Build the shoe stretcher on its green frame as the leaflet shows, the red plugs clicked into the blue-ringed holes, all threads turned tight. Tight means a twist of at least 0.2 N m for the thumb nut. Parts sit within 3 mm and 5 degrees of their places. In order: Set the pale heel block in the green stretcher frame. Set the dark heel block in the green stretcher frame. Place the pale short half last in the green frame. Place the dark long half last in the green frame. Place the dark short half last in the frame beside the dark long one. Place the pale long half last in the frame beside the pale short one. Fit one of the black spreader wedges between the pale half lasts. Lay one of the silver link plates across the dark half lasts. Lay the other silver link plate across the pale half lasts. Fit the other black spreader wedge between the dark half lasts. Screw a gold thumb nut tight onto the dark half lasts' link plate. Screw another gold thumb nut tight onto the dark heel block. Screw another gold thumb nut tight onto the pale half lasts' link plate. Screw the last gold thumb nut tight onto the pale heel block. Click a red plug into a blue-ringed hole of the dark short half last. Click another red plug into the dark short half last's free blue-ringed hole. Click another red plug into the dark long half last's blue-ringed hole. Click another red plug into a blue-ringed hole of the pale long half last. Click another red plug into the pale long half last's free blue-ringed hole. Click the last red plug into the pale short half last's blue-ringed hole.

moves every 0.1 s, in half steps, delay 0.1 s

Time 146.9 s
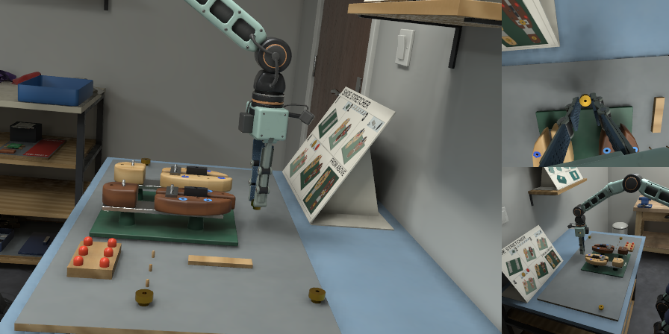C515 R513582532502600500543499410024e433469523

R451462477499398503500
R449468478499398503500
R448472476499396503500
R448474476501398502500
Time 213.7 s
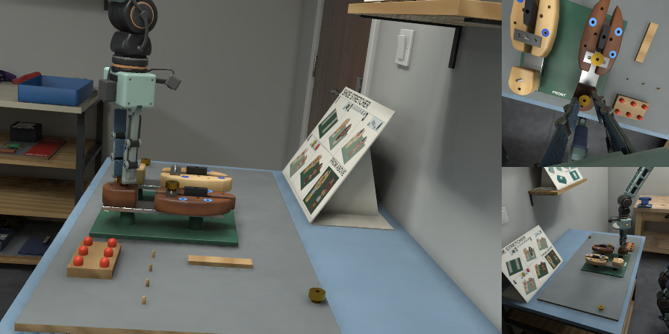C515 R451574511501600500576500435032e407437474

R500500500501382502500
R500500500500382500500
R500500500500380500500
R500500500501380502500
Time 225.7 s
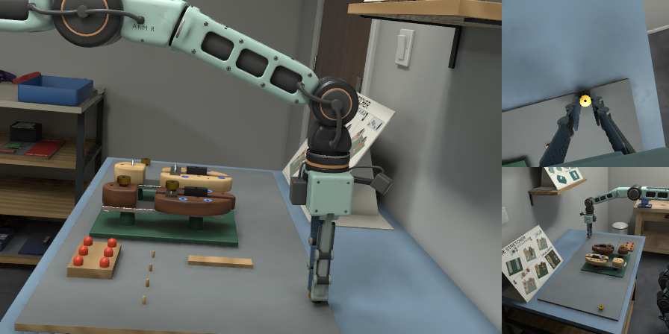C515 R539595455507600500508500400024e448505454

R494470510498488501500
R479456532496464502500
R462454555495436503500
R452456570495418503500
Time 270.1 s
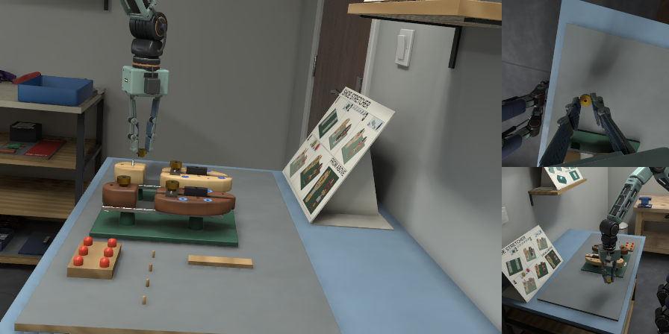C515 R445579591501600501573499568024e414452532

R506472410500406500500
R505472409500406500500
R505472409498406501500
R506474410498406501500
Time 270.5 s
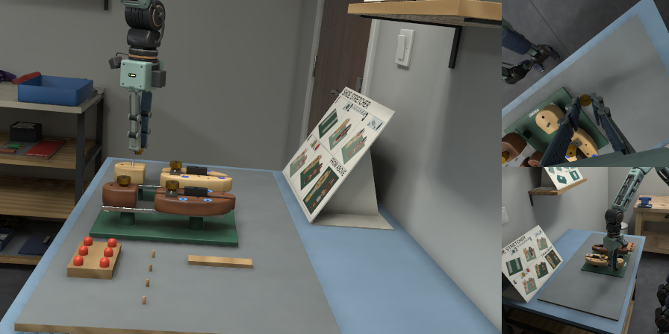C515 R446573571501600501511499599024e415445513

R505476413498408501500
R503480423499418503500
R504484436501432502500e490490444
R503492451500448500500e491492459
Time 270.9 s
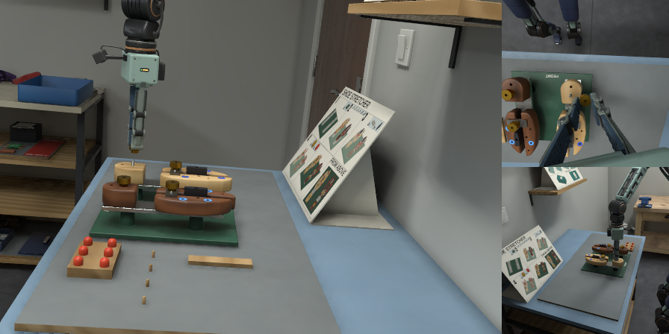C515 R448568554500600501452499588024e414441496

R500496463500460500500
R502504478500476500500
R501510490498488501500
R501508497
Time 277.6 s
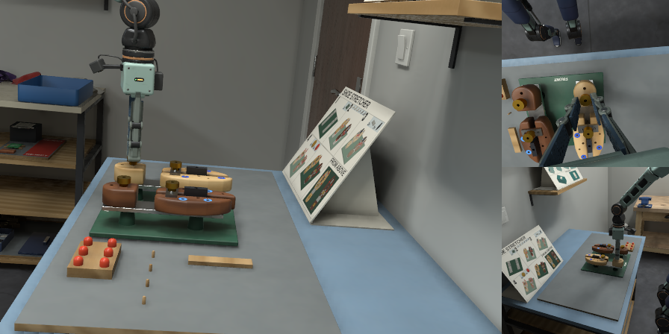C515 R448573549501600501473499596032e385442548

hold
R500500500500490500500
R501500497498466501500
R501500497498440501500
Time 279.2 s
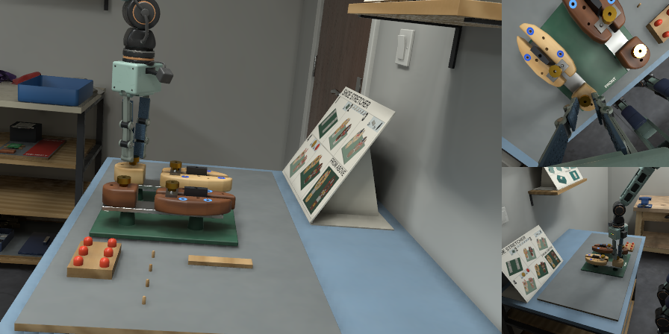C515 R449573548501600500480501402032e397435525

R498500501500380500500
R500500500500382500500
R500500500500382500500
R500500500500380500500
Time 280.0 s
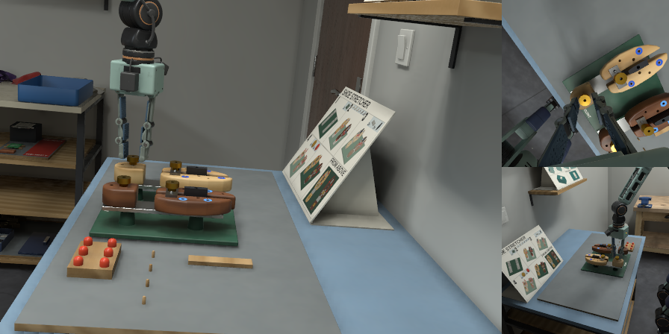C515 R449573548501600501600499501032e405436511

R500500500500380500500
R501500502500382500500e515506473
R498500501500382500500
R498500501500382500500
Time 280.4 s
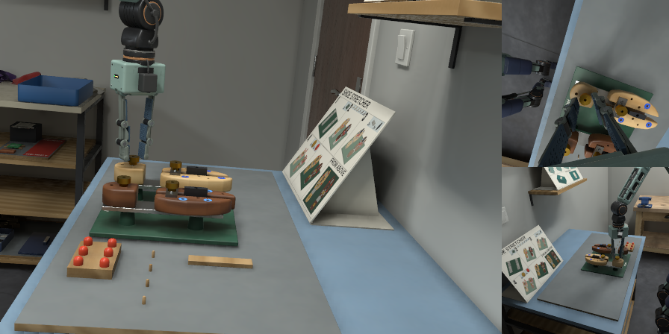C515 R448573549501600501561499579032e409438505

R499500498500382500500
R500500500500380500500
R500502500500382500500
R501500502500392500500
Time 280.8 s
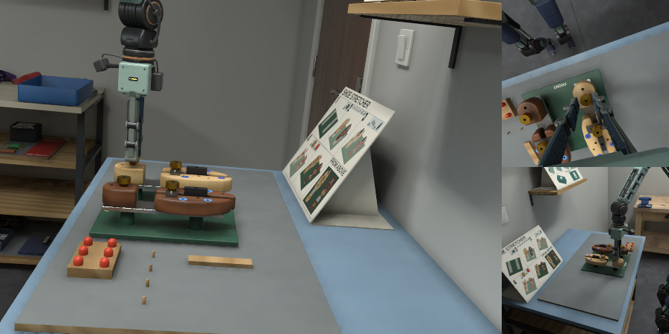C515 R448573548501600500476500597032e414441497

R500500500500418500500
R500500500500446500500
R500500500500470500500
R500500500500486500481
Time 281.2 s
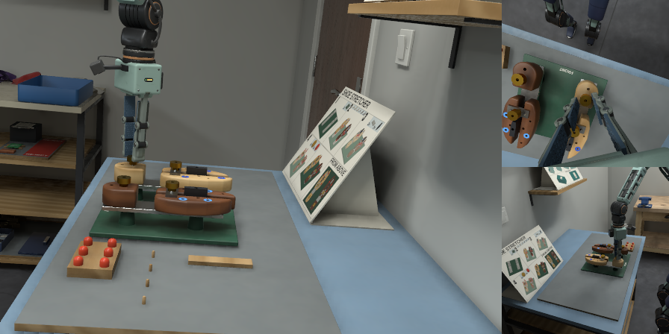C515 R449573548501600500436501577032e416443493

hold
hold
hold
hold
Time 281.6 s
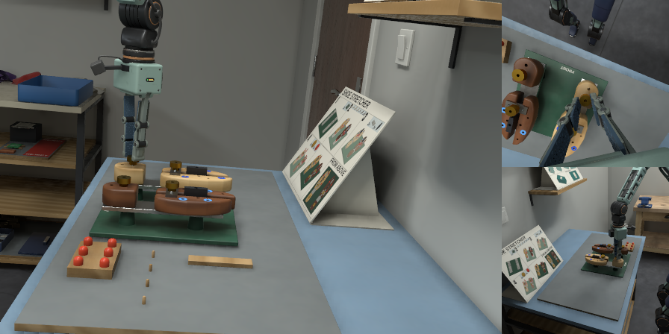C515 R448573548501600500434500575024e416443493

hold
R500500500500520500500
R500500500500564500500
R500502500500602500500
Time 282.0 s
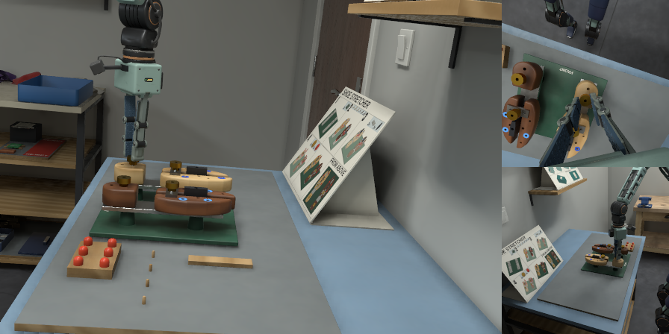C515 R448573549501600500452500588024e415442495

R500502500500618500500
R500502500500620500500
R499502498500620500500
R499502498500620500500
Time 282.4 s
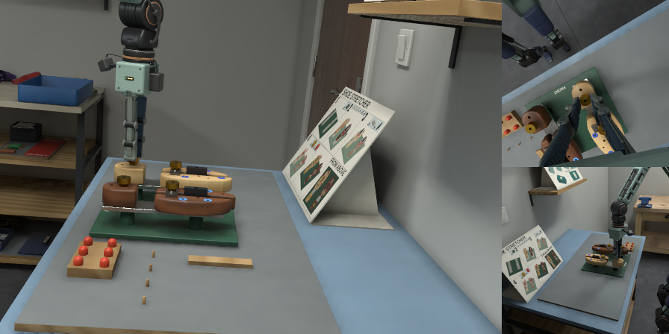C515 R448573549501600500538499592024e410439502

R499502498500618500500
R500502500500618500500
R499502498500618500500
R501502497500618500500
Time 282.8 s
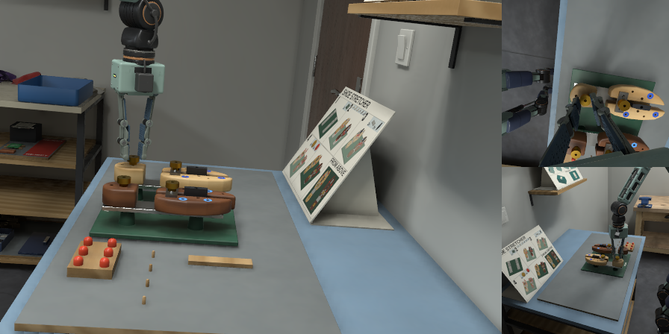C515 R448573549501600501596499528024e406437510

R501502497500618500500
R501502497500606500500
R502502499500576500500
R502502499498550501500
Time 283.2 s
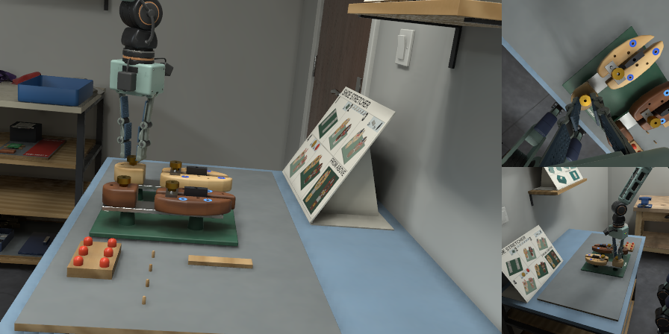C515 R448573549501600501589500455024e403436515

R502502499498542501500
R501502497500540500500
R501502497500538500500
R501502497500550500500
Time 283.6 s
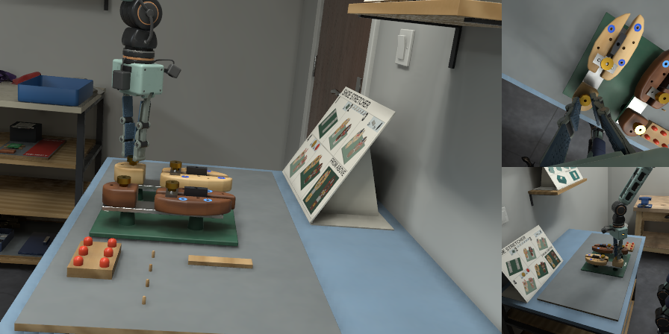C515 R448573549501600501571500430024e402435518

R501502497500582500500
R501502497500608500500
R501502497498616501500
R501502497498618501500
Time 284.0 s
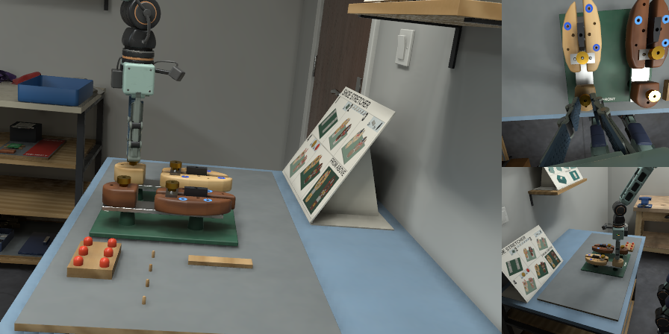C515 R448573549501600501507501400024e398435523

R501502497500620500500
R501500497500620500500
R501500497500618500500
R501500497500620500500
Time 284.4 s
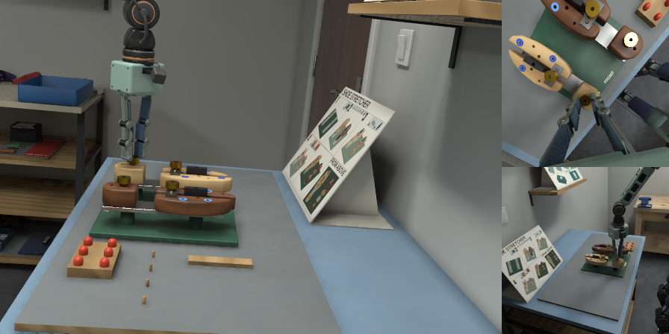C515 R448573549501600501426501433024e395436530

R501500497499618498500
R501500497499620498500
R503500496500618500500
R503500496500620500500
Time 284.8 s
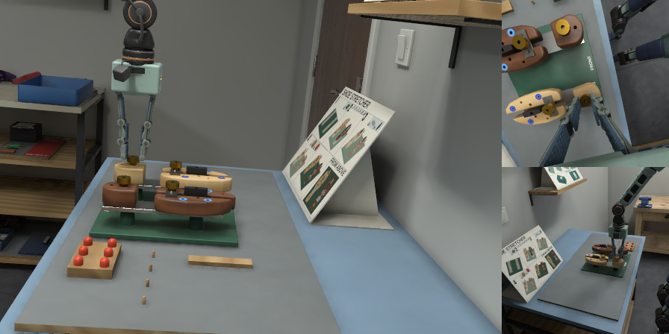C515 R448573549501600502401501516024e391438537

R503500496498620501500
R501500497498618501500e476520547
R504500498497618499500
R504500498499600498500
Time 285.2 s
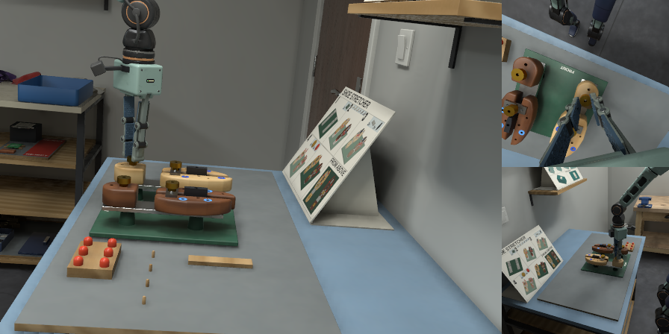C515 R448574549500600501451499587024e386441546

R504500498499556498500
hold
hold
R500500500500500500500
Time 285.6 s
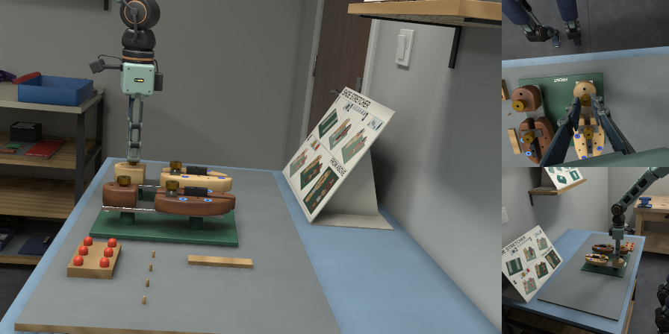C515 R448574549501600501474499597024e385443548

hold
hold
hold
R500500500500498500510
R500500500500498500508
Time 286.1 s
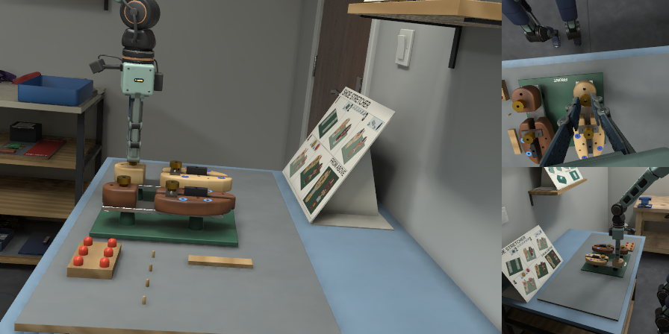C515 R448574549501600501474499597024e385443548

hold
hold
hold
R502500499497484499500
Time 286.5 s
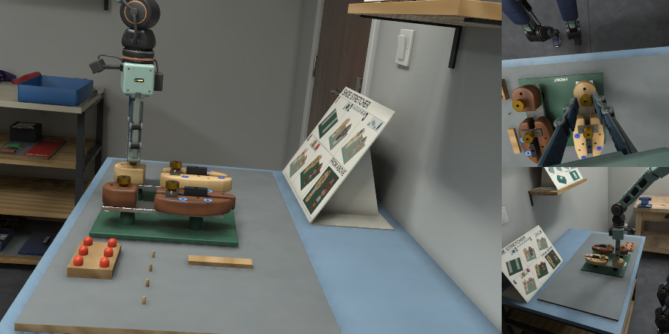C515 R448574549501600501473499596034e385442548

R504500498497460499500
R502500499500428500500
R501500497500402500500
R499500498500386500500
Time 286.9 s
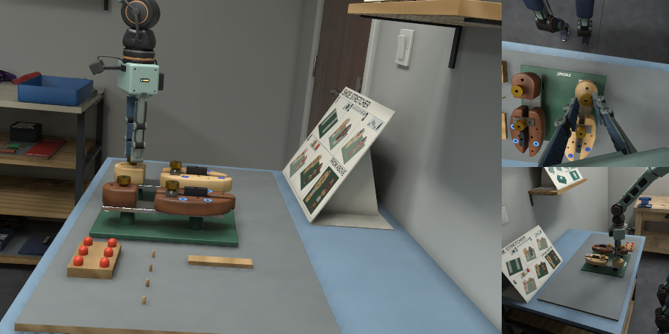C515 R449574548501600501438500579032e387440544

R500500500500382500500
R500500500500382500500
R500500500500382500500
R498500501498382501500
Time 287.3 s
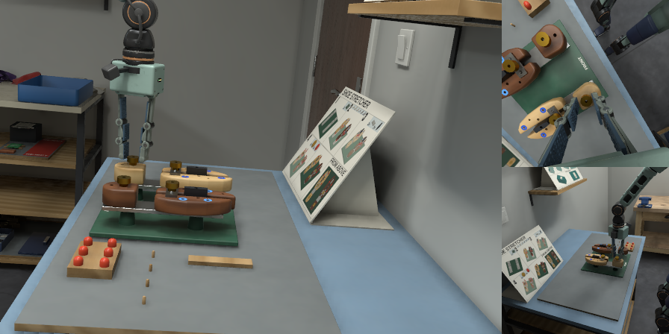C515 R449574548501600501400501502032e392437536

R500500500498382501500
R501500502500382500500
R500500500501382502500
R500500500501382502500
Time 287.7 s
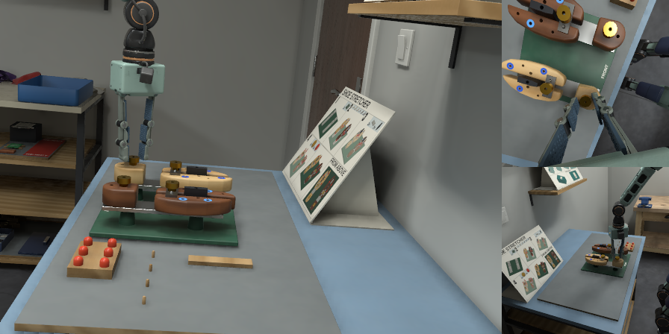C515 R449574549501600500436501423032e396436529

R500500500500382500500
R500500500500382500500
R498500501500382500500
R500500500500382500500
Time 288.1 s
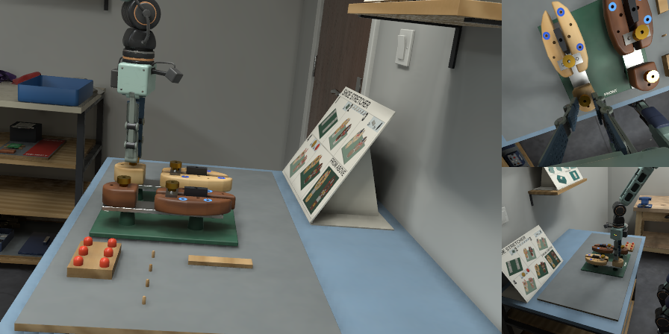C515 R448574548501600501521500402032e400435521

R500500500500382500500
R500500500500382500500
R500500500500382500500
R500500500500382500500
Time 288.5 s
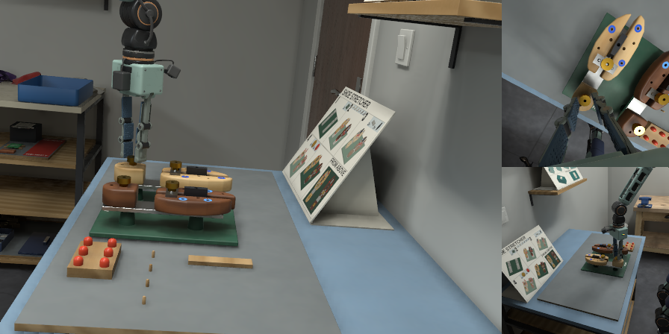C515 R449573548501600501589499455032e403436514

R500500500500382500500
R500500500500382500500
R500500500500382500500
R500500500500382500500e515508473
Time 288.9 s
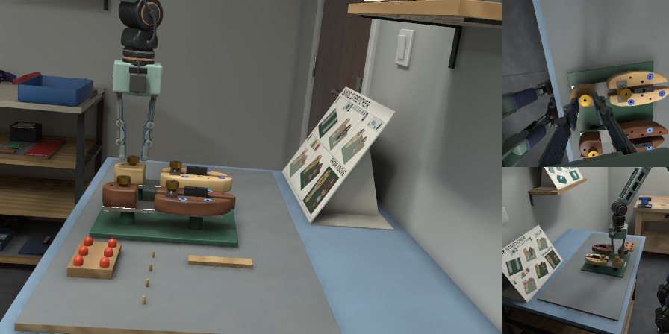C515 R448573548501600501591499541032e408437507

R500502500500382500500
R498502501500382500500
R500500500500382500500
R500500500500382500500
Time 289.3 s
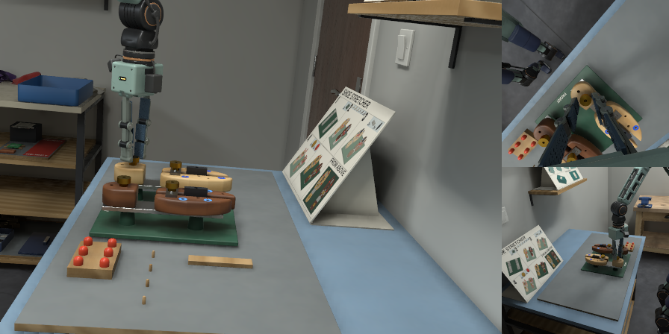C515 R448574548501600501525499597032e412440500

R500500500499382498500
R500500500500400500500
R500500500500426500500
R500500500500454500500
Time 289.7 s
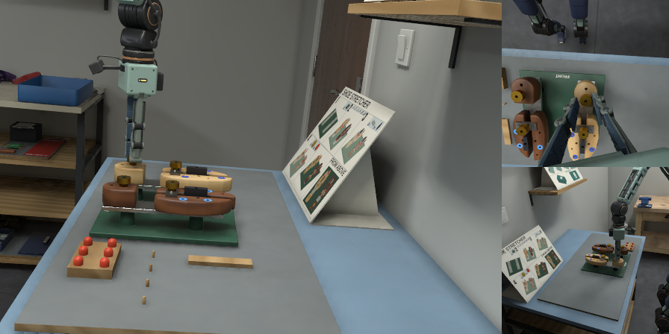C515 R448573548501600500448500585032e416443494

R500500500500476500481
R500500500500490500500
hold
hold
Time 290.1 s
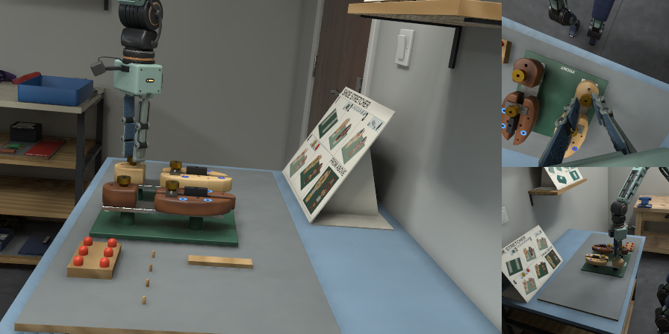C515 R448574549501600500434501575025e416444493

hold
hold
hold
R500500500500532500500
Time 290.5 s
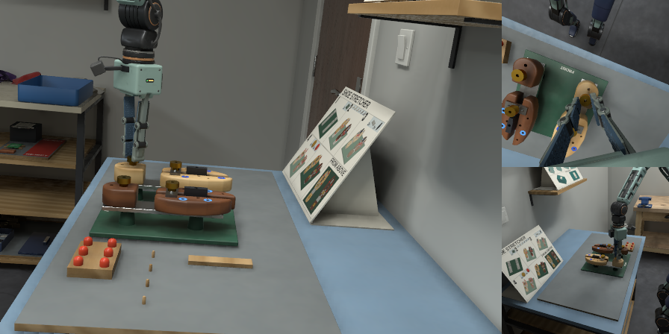C515 R448574549501600500434501575024e416443493

R500500500500580500500
R500500500500608500500
R500500500502618499500
R500500500502620499500
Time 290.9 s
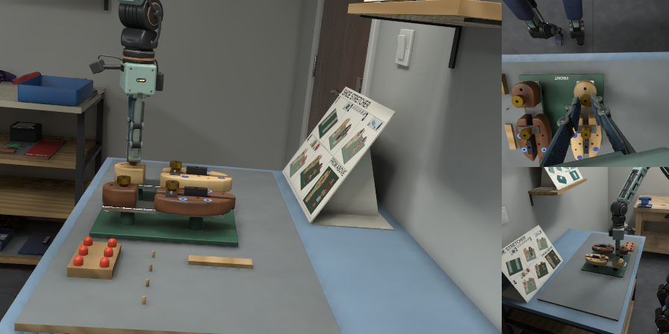C515 R448574549501600500489500599024e412440499

R500500500500618500500
R500500500500618500500
R500500500500618500500
R500500500500618500500
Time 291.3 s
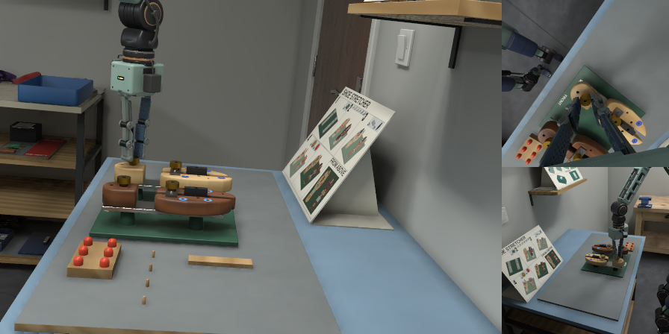C515 R448574549501600501571499570024e408437507

R500500500500618500500
R500500500500620500500
R502500499500620500500
R502500499500618500500
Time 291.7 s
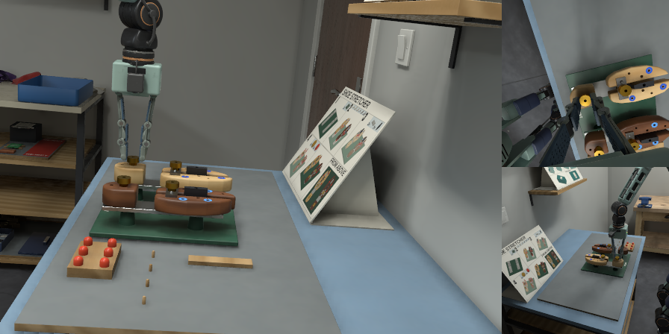C515 R448574549501600501599499488024e404436514

R502500499500618500500
R502500499500618500500
R501500497500620500500
R501500497500618500500
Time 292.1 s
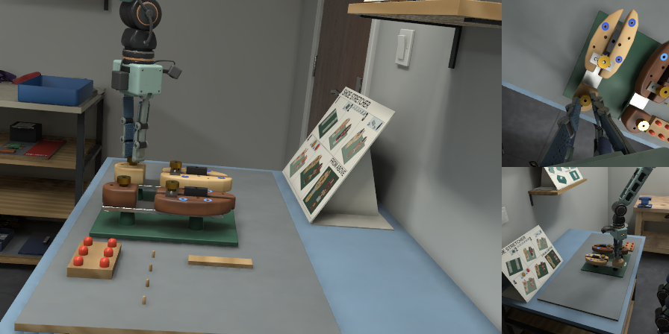C515 R448574549501600501553500415024e400436521

R501500497500620500500
R501500497500620500500
R501500497500618500500
R501500497500618500500
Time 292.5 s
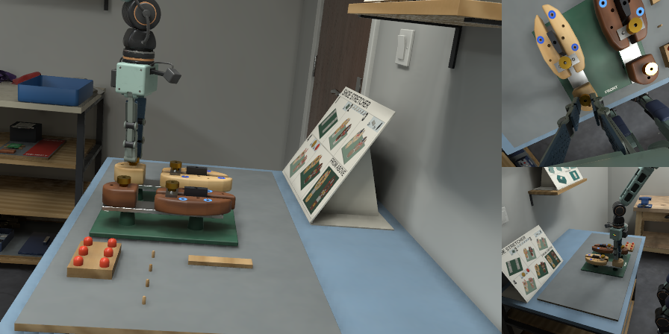C515 R448574549501600500467501406024e396436527

R501500497500620500500
R501500497499620498500
R501500497499618498500
R501500497499620498500
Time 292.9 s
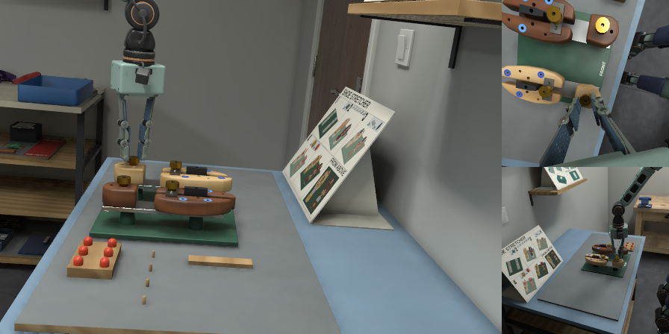C515 R448574549500600501405501468024e393437534

R503500496499618498500
R503500496499618498500e477514545
R503500496500618500500
R503500496500618500500
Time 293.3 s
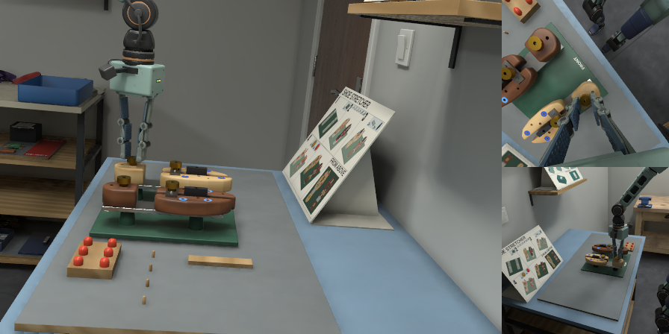C515 R448574549501600501416500554024e388440543

R503500496498618501500
R503500496498588501500
R503500496499540498500
R503500496499510498500
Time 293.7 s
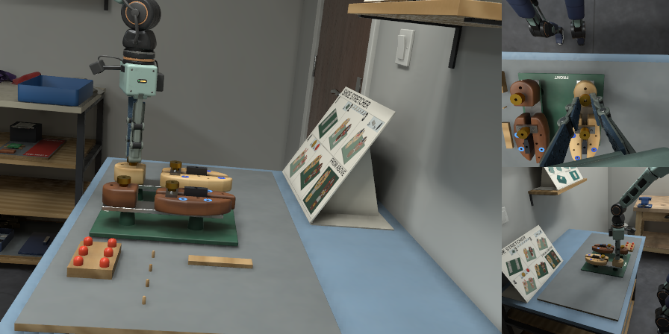C515 R448574549500600501472499596024e385443549

hold
R500500500500500500500
hold
hold
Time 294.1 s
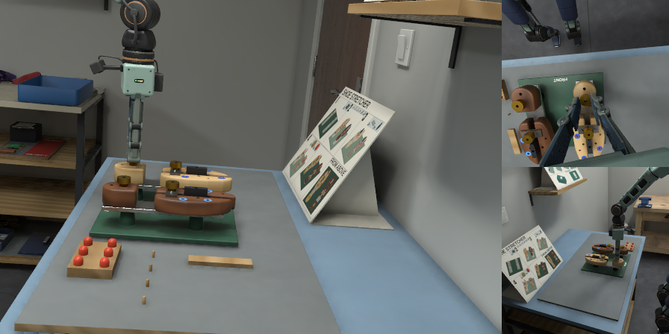C515 R448574549501600501475499597024e385443549

hold
hold
R500500500500498500510
R500500500500500500508
hold
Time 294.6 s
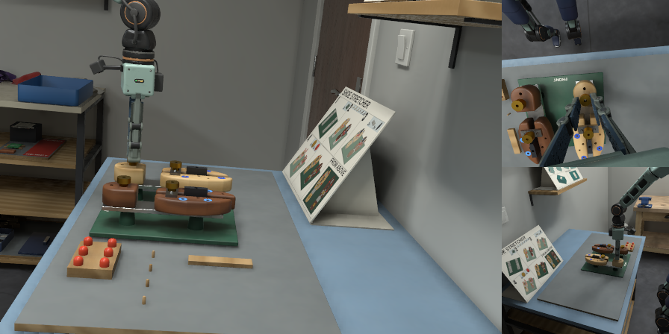C515 R448574549501600501474499597032e385443549

hold
R500500500500486500500
R501500497498462501500
R501500497497436499500
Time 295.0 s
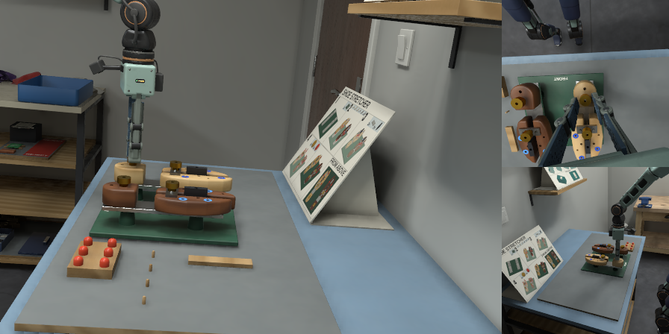C515 R448574549501600501462500592032e386442548

R502500499500408500500
R500500500500388500500
R500500500500382500500
R497500499500380500500
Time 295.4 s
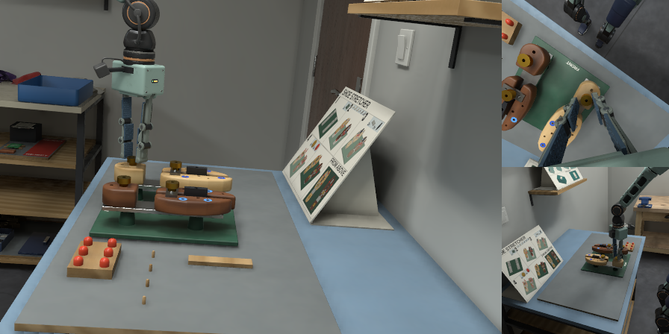C515 R448574548501600500408501539032e389439541

R500500500500380500500
R500500500500382500500
R501500502500382500500
R500500500500380500500
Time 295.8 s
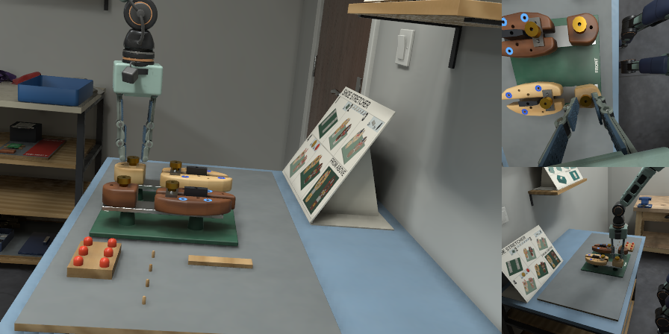C515 R448574549501600501412501452032e394437533

R500500500500382500500
R500500500500382500500
R500500500498382501500
R500500500498382501500
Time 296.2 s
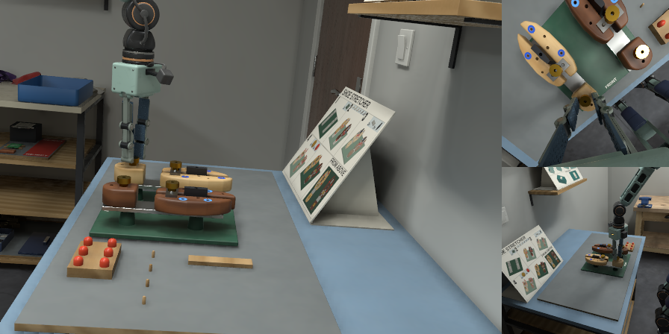C515 R449574548501600500482501402032e398436526

R500500500500382500500
R500500500500382500500
R500500500500382500500
R500500500500382500500
